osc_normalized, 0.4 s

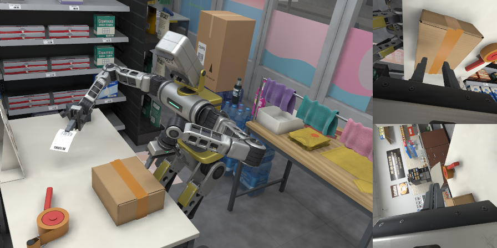R 547 -183 181, 69 70 -16, -11 -12 -99, 0. L 389 249 212, 12 -38 -92, 99 0 13, 36. Base. Camera 1025 1114 956, -59 -66 -46, -78 62 12

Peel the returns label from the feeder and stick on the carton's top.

[-0.178, 0.229, 0.068, -0.042, 0.031, 0.181, 1.00, 0.000, 0.000, 0.000, 0.000, 0.000, 0.000, 0.35, 0.000, 0.000, 0.000]
